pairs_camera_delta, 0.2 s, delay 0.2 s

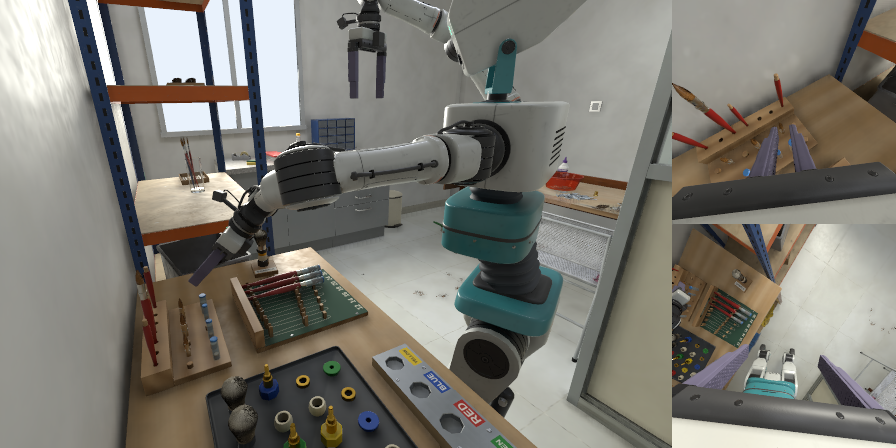R 94 -387 995, 2 94 34, 62 -28 73, 128. L -335 128 812, -68 70 22, -4 -34 94, 21. Base. Camera 1316, -2 -94 -34

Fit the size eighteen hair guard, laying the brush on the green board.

R: position x=+0 y=+0 z=+0 | L: position x=-1 y=+18 z=+18 rotation rx=+0.2 ry=-0.2 rz=+1.2 | base forward=+0 left=+0 turn_left=+0.0
